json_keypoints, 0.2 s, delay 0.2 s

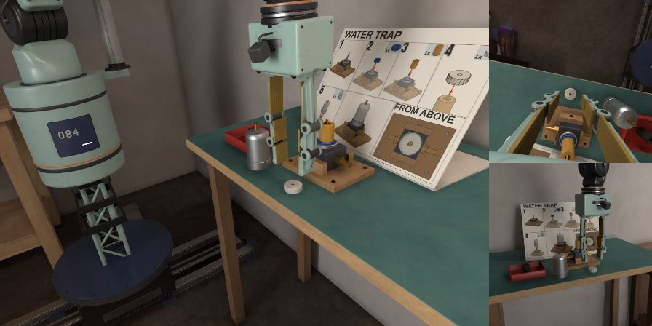R 817 336 74, -1 1 -100, -100 -7 1, 58. Camera 1244 -16 330, -78 45 -43, 53 84 -9
{"arm": {"points": [817.4, 334.9, 194.2, 855.8, 338.5, 73.9, 777.6, 333.2, 74.4]}}

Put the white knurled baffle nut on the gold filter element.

{"arm": {"points": [816.5, 334.0, 176.4, 855.4, 336.2, 56.3, 777.1, 332.0, 56.5]}}
